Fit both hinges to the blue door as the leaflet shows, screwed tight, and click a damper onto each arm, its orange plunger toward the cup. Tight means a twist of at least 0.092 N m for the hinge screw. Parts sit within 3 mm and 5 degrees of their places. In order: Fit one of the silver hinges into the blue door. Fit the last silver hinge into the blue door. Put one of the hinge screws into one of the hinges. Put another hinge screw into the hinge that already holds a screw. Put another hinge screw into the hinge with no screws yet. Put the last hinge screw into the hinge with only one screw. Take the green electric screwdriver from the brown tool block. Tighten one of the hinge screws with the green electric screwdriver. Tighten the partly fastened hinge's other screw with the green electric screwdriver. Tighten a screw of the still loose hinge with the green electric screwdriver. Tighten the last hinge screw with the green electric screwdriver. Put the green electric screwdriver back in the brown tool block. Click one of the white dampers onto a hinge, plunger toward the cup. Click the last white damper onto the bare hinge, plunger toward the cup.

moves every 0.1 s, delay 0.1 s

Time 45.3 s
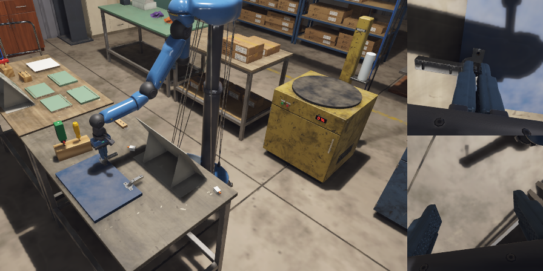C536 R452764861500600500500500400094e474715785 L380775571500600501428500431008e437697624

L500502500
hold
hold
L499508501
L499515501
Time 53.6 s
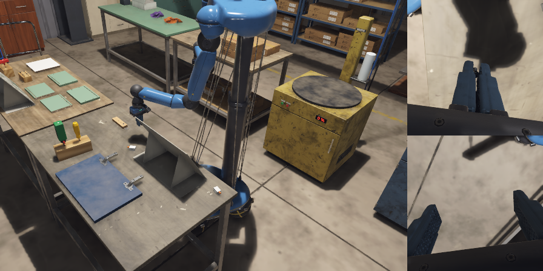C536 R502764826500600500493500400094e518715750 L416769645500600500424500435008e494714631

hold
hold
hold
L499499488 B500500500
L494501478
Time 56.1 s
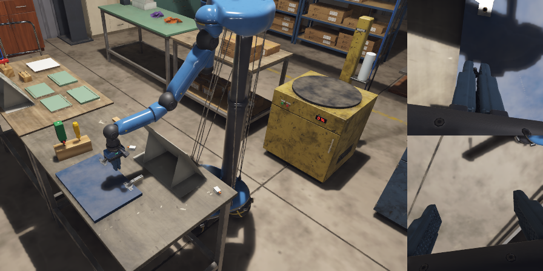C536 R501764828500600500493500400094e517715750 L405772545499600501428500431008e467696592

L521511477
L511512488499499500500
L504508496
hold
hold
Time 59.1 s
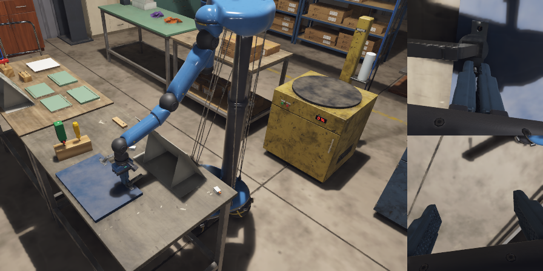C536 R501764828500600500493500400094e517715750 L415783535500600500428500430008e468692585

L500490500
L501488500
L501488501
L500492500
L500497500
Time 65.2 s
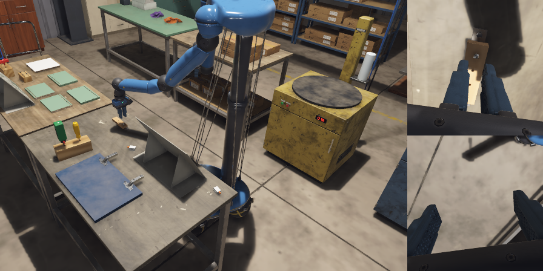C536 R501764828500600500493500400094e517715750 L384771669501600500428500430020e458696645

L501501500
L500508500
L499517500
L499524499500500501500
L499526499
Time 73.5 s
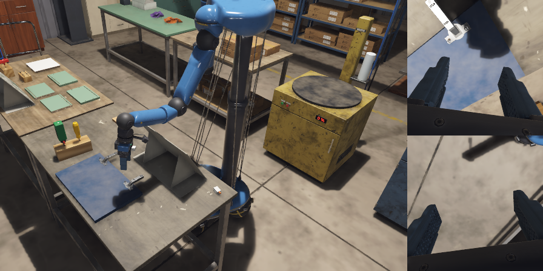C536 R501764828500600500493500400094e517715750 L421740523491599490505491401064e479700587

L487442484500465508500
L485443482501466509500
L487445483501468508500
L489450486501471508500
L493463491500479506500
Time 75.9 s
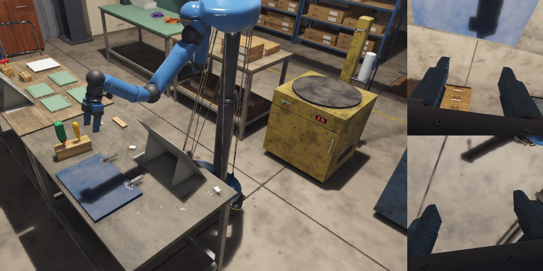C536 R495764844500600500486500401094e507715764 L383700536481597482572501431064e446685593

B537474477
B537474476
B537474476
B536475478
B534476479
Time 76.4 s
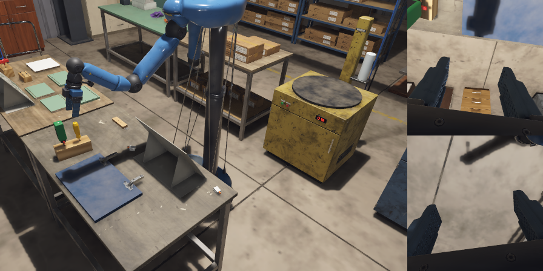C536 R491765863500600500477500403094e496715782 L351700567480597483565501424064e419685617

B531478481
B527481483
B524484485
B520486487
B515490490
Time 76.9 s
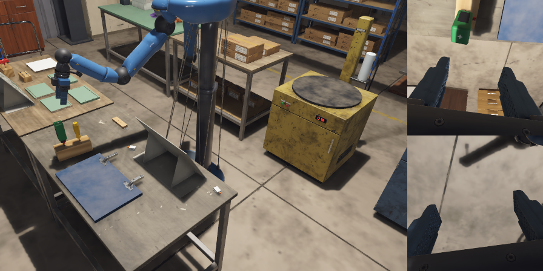C536 R489765878500600500470500405094e488715798 L330700592479597485560500420064e400685639

B510493494
B505497497
hold
hold
hold
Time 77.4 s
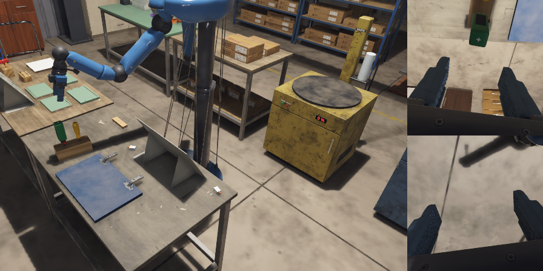C536 R489765882500600500469500405094e486715802 L325700598479597485559501419064e394685645

hold
hold
hold
R500503501e500503500 L500503501e500503500
R500509500e500510500 L501509499e500510500
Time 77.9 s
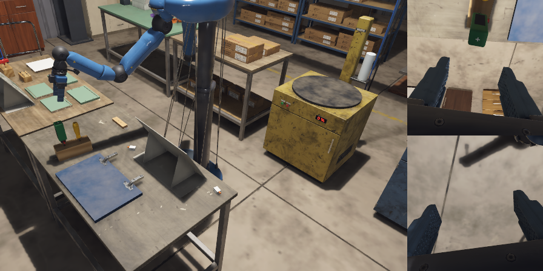C536 R489765882500600500469500405094e486715802 L325700598479597485559501419064e394685645

R501517499e500517500 L501517499e500517500
R501523499e500520499 L500523499e501522501
R500525500e500521499 L500526500e501523501
R499523500e500521500 L500523501e501522501
R500521500e500520500 L500520501e500520500
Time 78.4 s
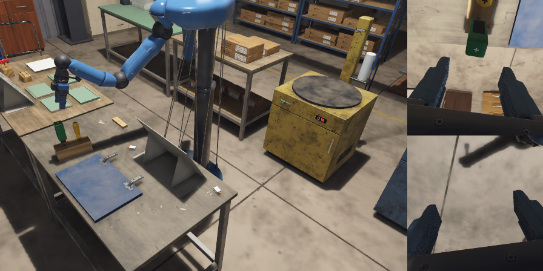C536 R489776881500600500469500405094e486724802 L325712598479597485559501419064e395694645

R500519500e500520500 L500518500e500519500
R500516500e500520501 L500516500e499518499
R500509500e500516501 L500510499e498514499
hold
L500499500
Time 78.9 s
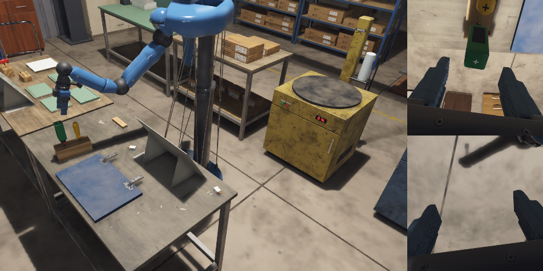C536 R489784881500600500469500405094e486735802 L325720598478597485559501419064e394704645

hold
hold
hold
L501511499504500494500
L502522498508500488500
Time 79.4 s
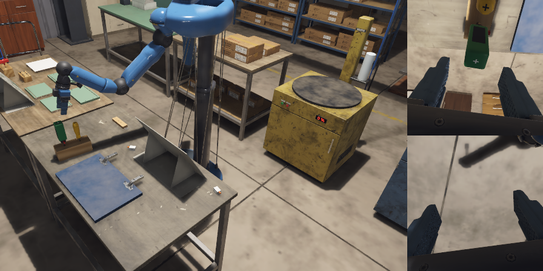C536 R489784882500600500469500405094e486735802 L325720598480597486559501419064e394704645

L502524499509500487500
L502520500508500489500
L501511501505500494500
hold
hold
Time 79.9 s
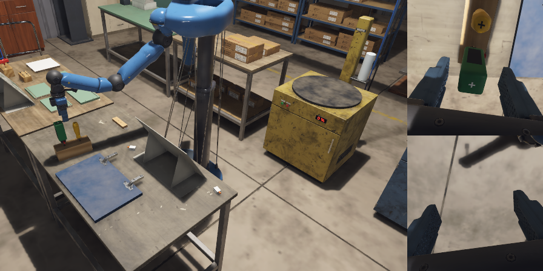C536 R489784881500600500469500405094e486735802 L326730598498600499559500419064e390696641

L501499500
hold
hold
hold
L500500499
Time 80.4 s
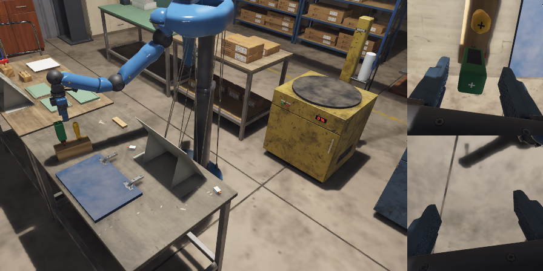C536 R489784882500600500469500405094e486735802 L326730598498600499559500419064e390696641

hold
hold
hold
L494503496500500499500
L488507491
L485511489501499499500
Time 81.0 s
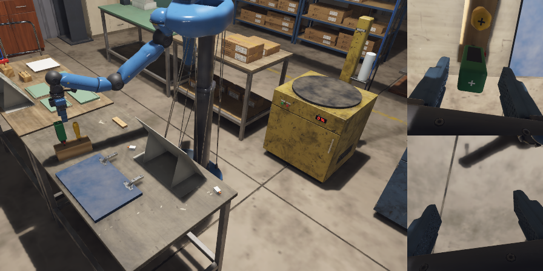C536 R489784882500600500469500405094e486735802 L324730596498600499559500419064e389695641

L485515489501499499500
L491522493
L497530497500500499500
L500534499
L500532500
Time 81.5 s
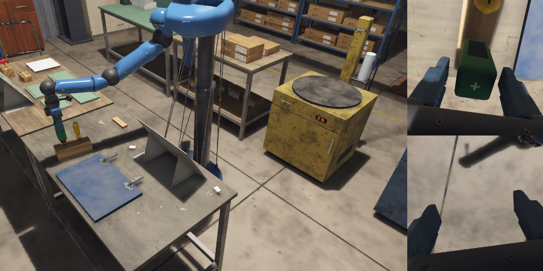C536 R489784882500600500469500405094e486735802 L319745592501600500560500420064e384686638

L500526500
L500517500
L500508500
hold
hold
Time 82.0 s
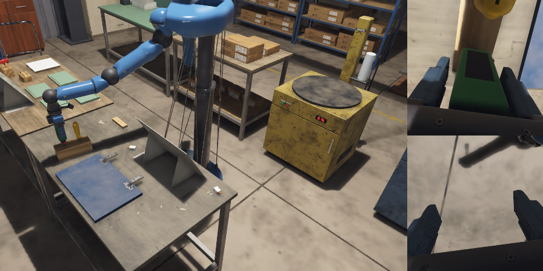C536 R489784881500600500469500405094e486735802 L319753592501600500560500420064e384685638

L500499500500500501460
L500500500500500500460
L500500500500500500460
hold
L501500500500500500460
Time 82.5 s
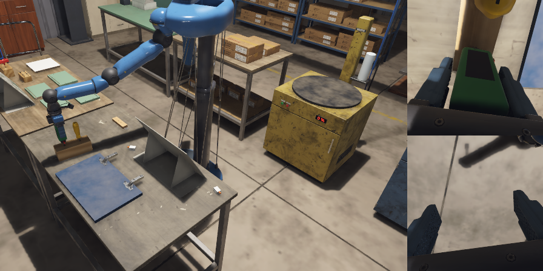C536 R489784882500600500469500405094e486735802 L319753592500600500560500420050e384685638

L501500500500500500460
L501500500500500500490
L500500500500500500490
L500500500500500500490
hold
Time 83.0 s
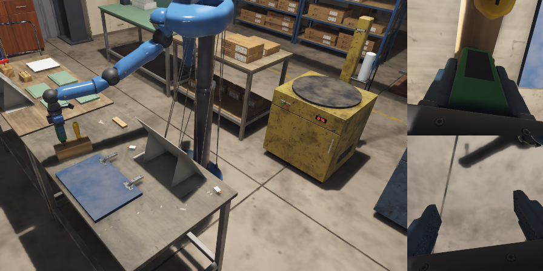C536 R489784882500600500469500405094e486735802 L319753592500600500560500420046e385686638

hold
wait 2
L500489500
L500478500
L500465500
L500457500
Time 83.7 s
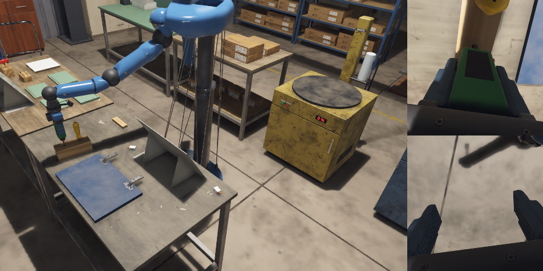C536 R489784881500600500469500405094e486735802 L319747592500600500560500420046e385687638

L502460500
L505469498
L516478491
L527484483499500500500
L539490475497500502500
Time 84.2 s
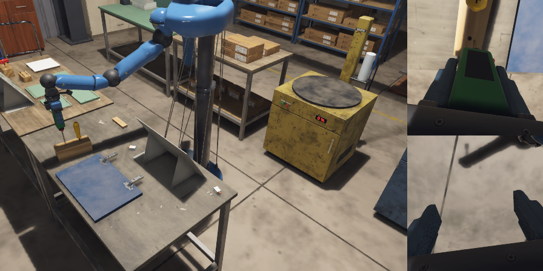C536 R489784882500600500469500405094e486735802 L324730590500600500560500420046e386687637

L547494470495500505500
L551497468494500506500
L551498469494500505500
L550499470495500503500
L550501470496500501500
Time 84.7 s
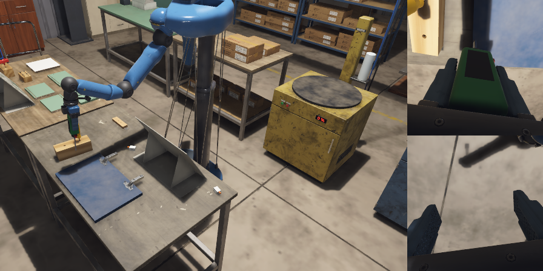C536 R489784881500600500469500405094e486735802 L350728573491599490560498420046e402702633

L550502469497500499500
L551503470
L551504470499499498500
L552505470500499497500
L552505471503500497500
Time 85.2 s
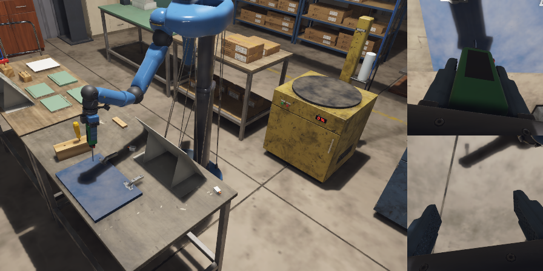C536 R489784881500600500469500405094e486735802 L377731556493599487560494420046e417707627

L551506472505500496500
L551507473506500496500
L550509473507500496500
L546513475506500497500
L539516479503500498500
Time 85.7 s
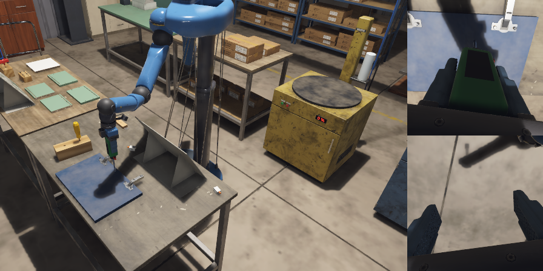C536 R489784881500600500469500405094e486735802 L405736540499600498560499420046e428701616

L526516486
L512513493500500500500
L503507498
hold
hold
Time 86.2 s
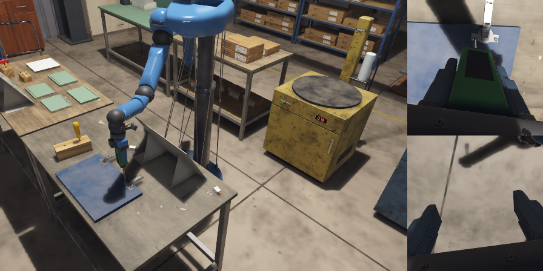C536 R489784881500600500469500405094e486735802 L415743535500600500559500420046e434697611

L500498501
L501499501
L500504501
L499508501
L499508501
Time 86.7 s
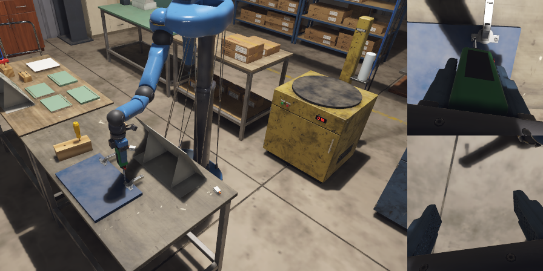C536 R489784881500600500469500405094e486735802 L415745535500600500560500420046e434697612

L500507500
L500506500
L500507500
L500508500
hold
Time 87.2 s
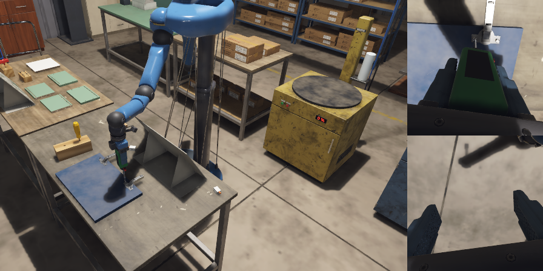C536 R489784882500600500469500405094e486735802 L415747535500600499560500420046e434697612

L500509500
hold
L500509500
L500509500
L500509500
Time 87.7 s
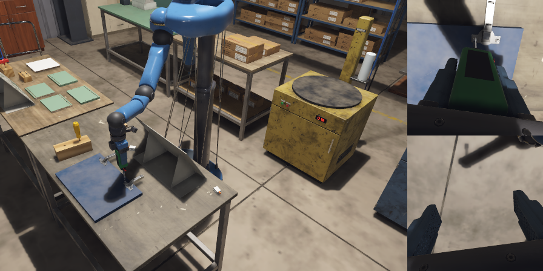C536 R489784882500600500469500405094e486735802 L415747535500600500560500420046e434698612

L500510500
hold
hold
L500510500
hold
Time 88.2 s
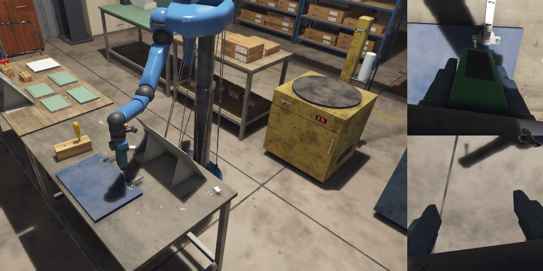C536 R489784882500600500469500405094e486735802 L415748535500600500560500420046e434698612

L500510500
hold
L500510500
hold
L500510500
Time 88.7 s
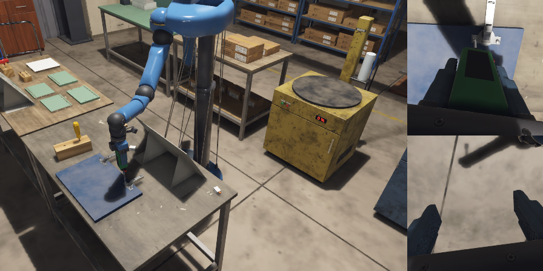C536 R489784882500600500469500405094e486735802 L415748535500600500560500420046e434698612

L500510500
L500510500
L500510500
L500510500
L500510500
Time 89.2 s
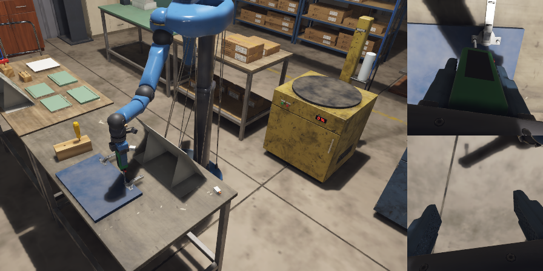C536 R489784882500600500469500405094e486735802 L415749535500600500560500420046e434698612

L500510500
L500510500
hold
hold
hold
hold
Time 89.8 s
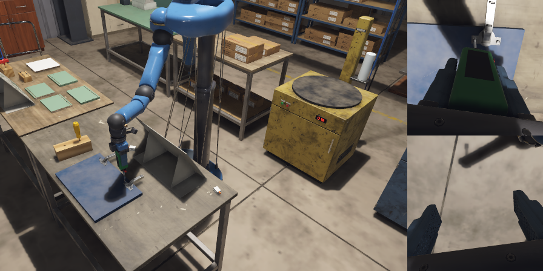C536 R489784882500600500469500405094e486735802 L415749535500600500560500420046e434698612

hold
hold
hold
hold
hold
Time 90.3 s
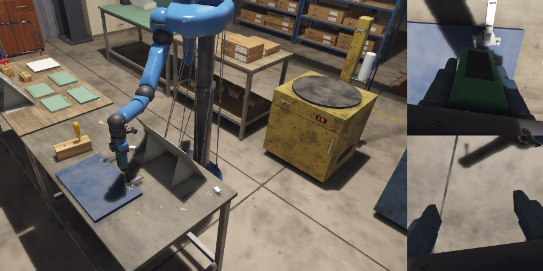C536 R489784882500600500469500405094e486735802 L415749535500600500561500421046e434698612

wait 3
L500504500
L500499500
L500498500
L500498500500501500500
L500498500500498500500
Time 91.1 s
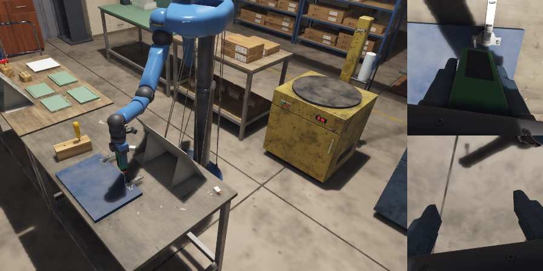C536 R489784881500600500469500405094e486735802 L415749535500600500561500421046e434698612

L500498500500495500500
hold
hold
L500495501
L500493501
